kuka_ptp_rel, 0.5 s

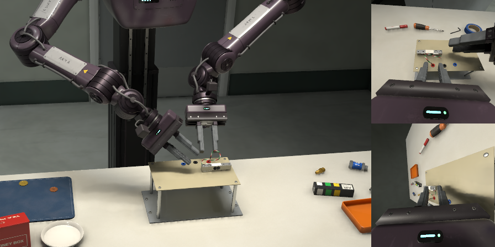R joints 47 42 -57 84 -37 -2 125, 635 -77 149, 48 67 -57, -7 -62 -78, 22. L joints 89 21 -122 99 -23 -50 134, 588 -5 132, 77 -20 -60, -25 -97 0, 26. Torso joints 837. Camera 1874 -632 1006, -80 35 -49, 36 93 6

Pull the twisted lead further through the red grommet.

R: PTP_REL {A1 0.02, A2 -0.05, A3 -0.01, A4 -0.09, A5 -0.01, A6 0.03, A7 -0.03}
L: PTP_REL {A1 -2.53, A2 -3.04, A3 -2.67, A4 -0.26, A5 6.99, A6 -16.03, A7 1.86}
L: GRIP(33.8)
